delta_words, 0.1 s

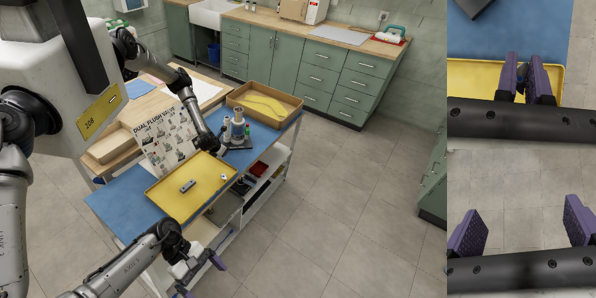R -39 688 215, 67 57 -48, -58 0 -81, 94. L 1 904 924, 44 79 43, 71 0 -71, 14. Base. Camera 1012, 0 69 72, 100 0 0

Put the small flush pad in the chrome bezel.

R right 0 tipaway 0 L right 8 up 49 away 20 ccw 5 close 14 B500500500
